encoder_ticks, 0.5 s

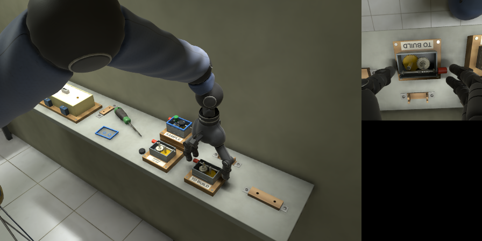R joints -20 129 -5 109 -51 24 41, 607 -653 51, 0 0 -100, 12 99 0, 116, tips 0 -70 177, 15 70 178, -15 67 178. Torso joints 615. Base. Camera 0 -1021 758, 63 49 -60, 59 -81 -4
1817,3515,1996,3290,1471,2326,2513,116,0,-70,177,15,70,178,-15,67,178,615,0,0,2048

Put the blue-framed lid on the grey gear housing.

1834,3523,1995,3291,1461,2341,2511,117,0,-71,177,15,68,178,-15,69,178,615,0,0,2048
